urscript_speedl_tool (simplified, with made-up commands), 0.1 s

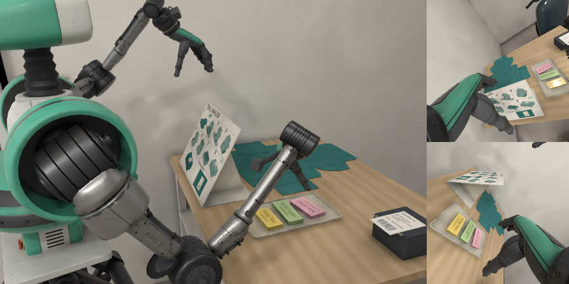R 195 399 824, 37 87 32, -24 -25 94, 96, tips 15 -12 123, 21 106 124, 4 106 125, -13 107 122, -28 104 102. L -70 164 1095, 0 100 -1, -86 0 -52, 96, tips 15 12 123, 21 -106 124, 4 -106 125, -13 -107 122, -28 -104 102. Base. Camera 624, -2 35 94, 100 5 0

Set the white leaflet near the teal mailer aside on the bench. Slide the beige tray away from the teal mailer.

right: speedl(in_tool([0.147, -0.177, 0.179, 0.45, 0.84, -0.23]), a=5)
right: rq_move(0)
right: set_thumb([0.000, 0.000, 0.000])
right: set_index([0.000, 0.000, 0.000])
right: set_middle([0.000, 0.000, 0.000])
right: set_ring([0.000, 0.000, 0.000])
right: set_little([0.000, 0.000, 0.000])
left: speedl(in_tool([0.000, 0.000, 0.000, 0.00, 0.00, 0.00]), a=5)
left: rq_move(0)
left: set_thumb([0.000, 0.000, 0.000])
left: set_index([0.000, 0.000, 0.000])
left: set_middle([0.000, 0.000, 0.000])
left: set_ring([0.000, 0.000, 0.000])
left: set_little([0.000, 0.000, 0.000])
set_base([0.000, 0.000, 0.00])
